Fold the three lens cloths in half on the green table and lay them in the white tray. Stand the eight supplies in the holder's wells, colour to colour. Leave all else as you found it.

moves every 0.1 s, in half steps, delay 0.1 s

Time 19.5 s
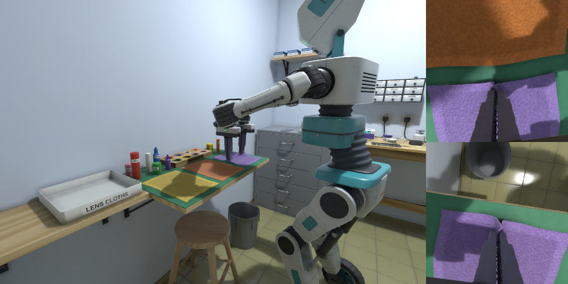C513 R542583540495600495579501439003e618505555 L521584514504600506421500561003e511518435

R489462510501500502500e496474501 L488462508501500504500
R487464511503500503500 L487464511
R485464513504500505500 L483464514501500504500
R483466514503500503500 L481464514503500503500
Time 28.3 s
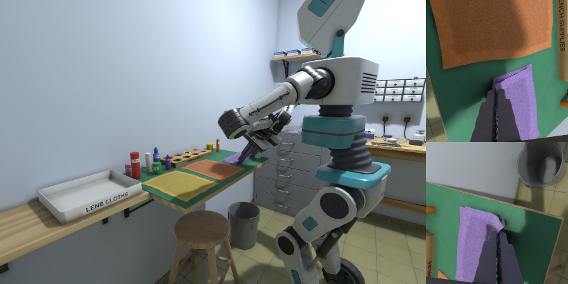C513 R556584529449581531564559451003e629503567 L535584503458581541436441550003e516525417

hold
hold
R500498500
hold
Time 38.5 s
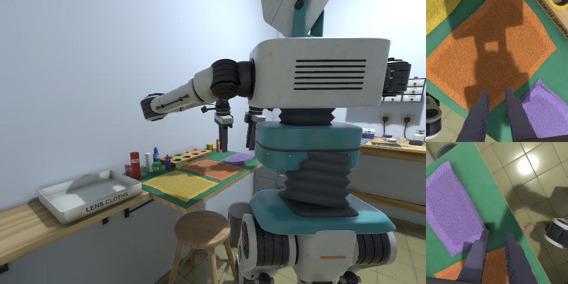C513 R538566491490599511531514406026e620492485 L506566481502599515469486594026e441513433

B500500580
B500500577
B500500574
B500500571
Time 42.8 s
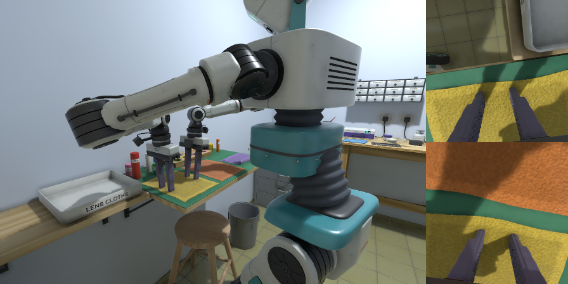C513 R475587453491599489579500439041e550508487 L455587426504600506421500561041e441516348

hold
hold
R501504502500500500490 L500504500499500498490
hold
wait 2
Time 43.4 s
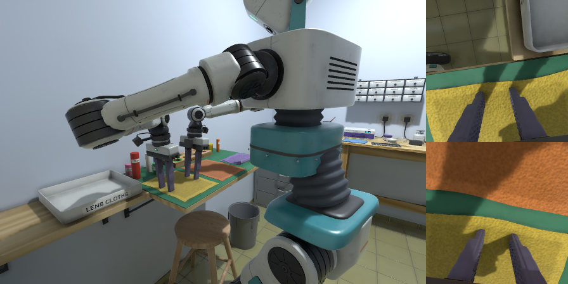C513 R476587453491599489579500439040e550508487 L455587426504600505421500561041e441516349

L500504500500500500500
hold
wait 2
R501504502500500500490 L502504499500500500490
R501504502500500500490
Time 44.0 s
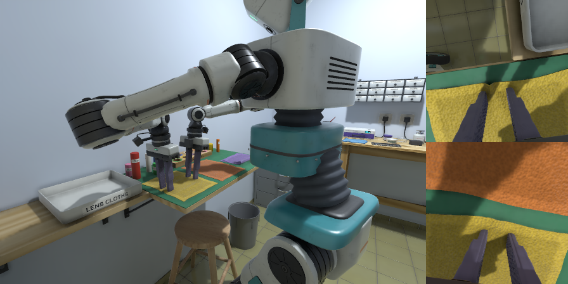C513 R476587453491599489579500439031e550508487 L455587426504600506421500561032e441516349

R499504503
L500504500
hold
R499504503500500500500
hold
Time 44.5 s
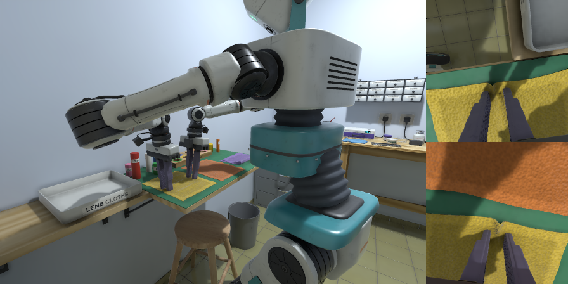C513 R476587453491599489579500439022e550508487 L455587426504600506421500561022e441516349

hold
R499504503500500500490 L500504500500500500490
R499504503500500500490 L500504500500500500490
R499504503500500500490 L500504500499500498490
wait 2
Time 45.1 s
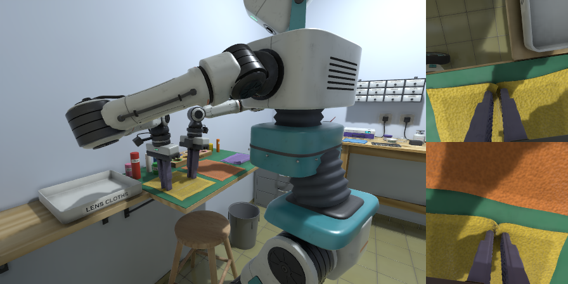C513 R476587453492599488579499439013e550508487 L455587426504600505421500561013e441516349

L500504500500500500500
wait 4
R499504504502500499496 L500504500500500500496
Re498490501
hold
L500504500500500500497
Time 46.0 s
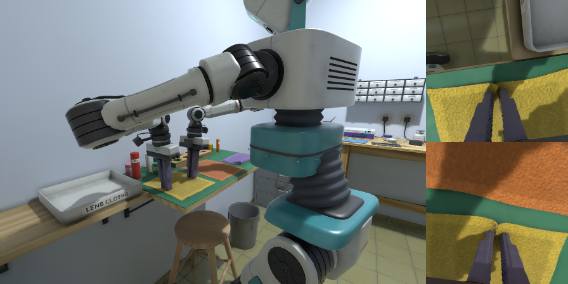C513 R476587453492599489579500439009e550506487 L455587427504600506421500561009e441516349

R499504504500500500497
L499504498500500500497
R501504504502502499497
L499504498
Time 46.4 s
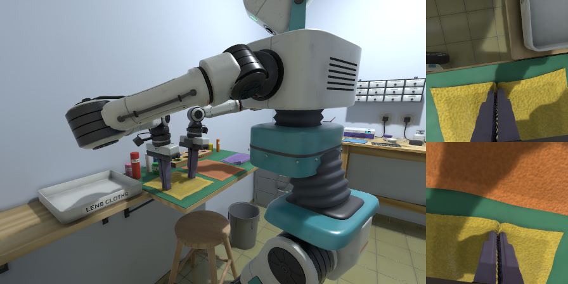C513 R475587453492599488579500439003e550507487 L455587427504600506421499561003e441516348

hold
R501504504500500500505
L499504498499500498505
hold
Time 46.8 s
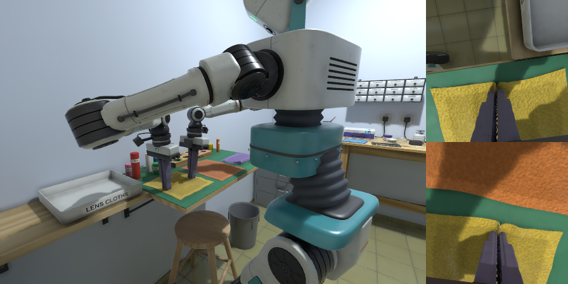C513 R475587453491599489579500439002e550506487 L455587427504600506421499561003e441516348

hold
hold
L499504498498500501500
hold
hold
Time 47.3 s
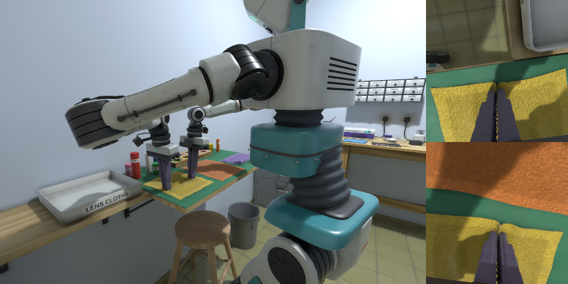C513 R475587453491599488579500439003e550507487 L455587427504600506421500561003e441516349

R500498506 L497498499
R498490507 L498490501
R496480508 L494480502
R494472508 L490470503
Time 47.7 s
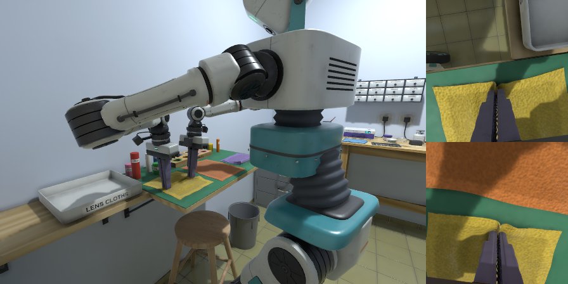C513 R475585453491599488579500439003e550505487 L454585427505600506421500561003e440516349

R493466511502500499500 L489466506501500502500
R487462513503500501500 L486462509
R484460516503500503500 L483462512501500504500
R481462519503500503500 L480462515504500505500
